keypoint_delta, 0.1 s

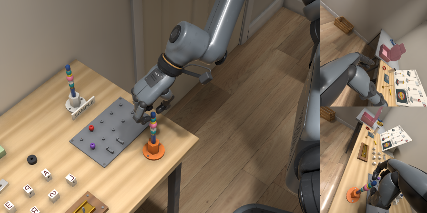R -19 947 746, 1 100 1, -87 1 -49, 9, tips 17 28 107, 25 64 109, 6 44 75, -13 40 66. L 48 756 216, -85 27 46, 34 -39 86, 96, tips 17 13 122, 29 -106 123, 6 -107 125, -18 -107 121. Base. Camera 1099, 0 77 63, 100 0 0

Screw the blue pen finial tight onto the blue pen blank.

R499498500496501507499500488t500500500i500500500m500500500r500500500 L500500499 B500500500
